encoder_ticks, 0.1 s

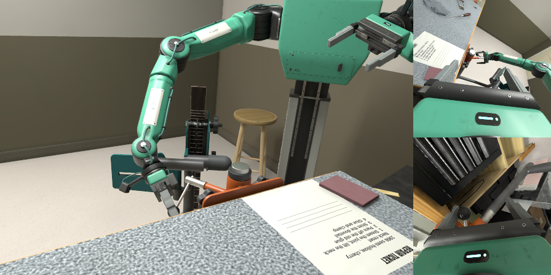R joints 71 38 -118 50 9 34 5, 766 -317 808, 48 65 -59, -66 -17 -73, 110. L joints 61 38 -46 128 59 -66 -133, 557 39 1235, 55 -70 -46, -62 -71 33, 110. Torso joints 718. Camera 1388 -82 1309, -89 -24 -38, -28 96 6
2861,2486,701,2620,2145,2440,2107,110,2746,2483,1522,3501,2716,1302,537,110,718

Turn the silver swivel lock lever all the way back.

2888,2507,686,2651,2141,2439,2110,110,2747,2484,1523,3501,2718,1301,538,110,717
